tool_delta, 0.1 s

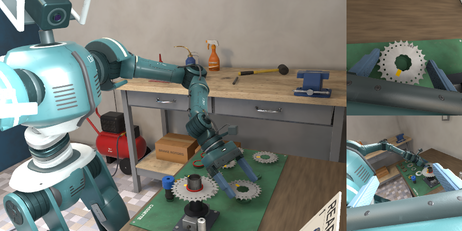R -297 146 554, 73 19 66, 66 6 -75, 110. L 155 487 757, 51 68 -54, -72 -1 -69, 95. Base. Camera 536, -3 33 94, 100 7 0

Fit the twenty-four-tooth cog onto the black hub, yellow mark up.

R500500500 L528513471507500490491 B500500500
